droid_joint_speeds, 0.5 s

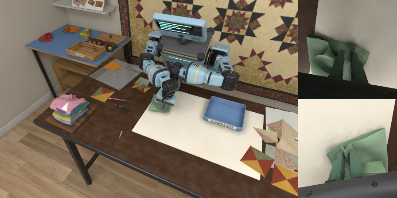R joints 130 -11 -92 48 -84 104 49, 562 49 32, -7 -19 -98, 17 -97 18, 12. L joints 132 25 -91 115 -91 81 -77, 453 26 32, 20 -14 -97, -17 97 -18, 14. Torso joints 343. Base. Camera 1364 378 900, -65 -35 -68, -46 89 -1

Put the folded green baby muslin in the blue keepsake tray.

[-0.02, 0.03, 0.07, 0.04, 0.04, -0.07, 0.02, 0.78, 0.04, -0.02, -0.02, -0.02, 0.06, 0.11, -0.04, 0.78, 0.000, 0.000, 0.000, 0.000]
